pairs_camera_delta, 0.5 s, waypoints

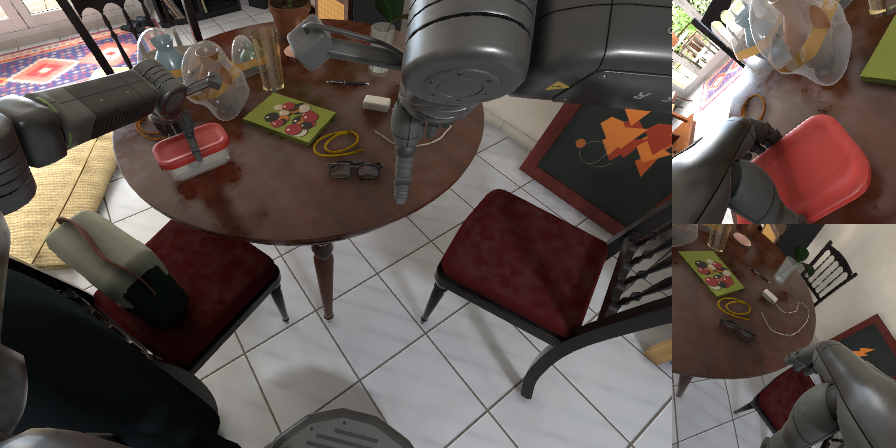R 87 -81 409, 2 60 80, 22 -78 59, 96, tips 15 -12 123, 21 106 124, 4 106 125, -13 107 122, -28 104 102. L -348 -193 789, 2 61 79, 53 66 -53, 95, tips 15 11 123, 21 -99 125, 5 -99 125, -12 -99 122, -28 -95 107. Camera 1326, -2 -60 -80

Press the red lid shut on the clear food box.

R: position x=+0 y=+0 z=-1 thumb thumb_x=+0 thumb_y=+0 thumb_z=+0 | L: position x=+0 y=+2 z=+3 rotation rx=+0.1 ry=+0.0 rz=+0.0 grip=-15 thumb thumb_x=-1 thumb_y=-27 thumb_z=+4 index index_x=+0 index_y=+15 index_z=+2 middle middle_x=+0 middle_y=+8 middle_z=+0 ring ring_x=+0 ring_y=+4 ring_z=+1 little little_x=+0 little_y=+0 little_z=+0
